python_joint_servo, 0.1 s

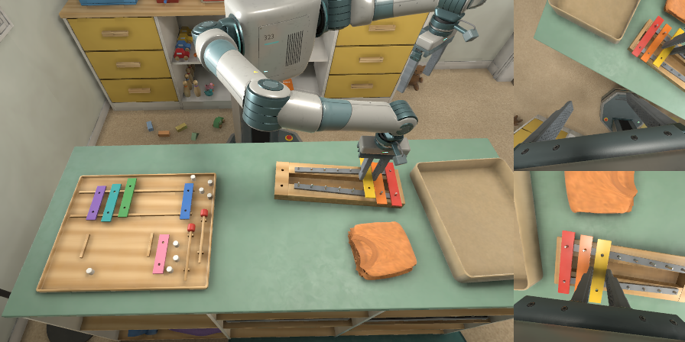R joints 102 4 -105 82 -76 77 103, 612 79 861, 0 0 -100, -47 -88 0, 29. L joints 110 65 -81 127 -67 106 -100, 431 334 1026, 0 0 -100, 24 -97 0, 128. Torso joints 589. Base. Camera 960 -454 1658, -53 22 -82, 40 92 -1
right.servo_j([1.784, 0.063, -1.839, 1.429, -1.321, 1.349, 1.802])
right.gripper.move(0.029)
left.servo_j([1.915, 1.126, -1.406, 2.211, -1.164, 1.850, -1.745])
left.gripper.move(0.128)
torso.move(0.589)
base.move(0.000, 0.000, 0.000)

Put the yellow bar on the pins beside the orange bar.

right.servo_j([1.777, 0.061, -1.845, 1.428, -1.326, 1.343, 1.811])
right.gripper.move(0.021)
